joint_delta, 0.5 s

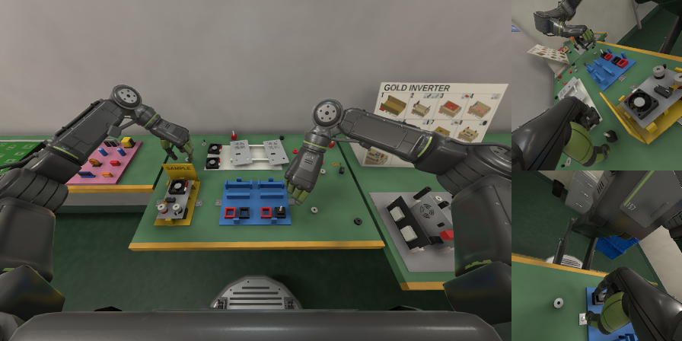R joints 81 41 -82 101 121 -94 -89, 360 -132 79, 0 0 -100, -88 48 0, 20, tips 15 23 124, 15 71 125, 7 43 73, -10 42 63, -21 39 58. L joints 70 45 -60 70 107 -91 -75, 519 254 69, -1 0 -100, 12 99 0, 26, tips 15 -16 124, 15 -70 125, 6 -44 74, -10 -40 66, -22 -39 60. Torso joints 340. Base. Head 0 50. Camera 101 0 500, 64 0 -77, 0 -100 0

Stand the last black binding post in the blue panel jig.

R522680515539515626694499t500500500i500500500m500500502r500498502l500501502 L498487495481495496474495t500495501i499499500m500500499r500500499l500500501 B500500500
